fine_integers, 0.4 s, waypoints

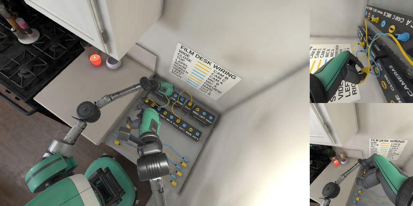R 474 120 509, -20 64 -74, 95 30 0, 16, tips 15 25 124, 15 69 125, 6 43 74, -10 40 66, -22 39 59. L 819 217 124, 67 21 -71, -32 95 -3, 7, tips 16 -31 124, 16 -61 126, 7 -45 63, -10 -43 56, -22 -42 50. Base. Camera 400 -21 1028, 29 23 -93, 77 -63 8
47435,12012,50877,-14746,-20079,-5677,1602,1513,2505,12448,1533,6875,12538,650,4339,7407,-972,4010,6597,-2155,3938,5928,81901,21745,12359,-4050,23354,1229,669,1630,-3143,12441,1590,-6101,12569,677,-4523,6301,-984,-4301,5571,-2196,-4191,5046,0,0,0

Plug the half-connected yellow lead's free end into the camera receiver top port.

47423,11969,50866,-14747,-20076,-5680,1649,1509,2525,12437,1520,6890,12535,645,4335,7390,-974,4017,6626,-2137,3940,5932,82103,22136,10807,-3517,23021,1402,0,1725,-4629,12012,1834,-4511,12040,673,-4530,6301,-999,-4237,5602,-2160,-4193,5036,2,-23,-4
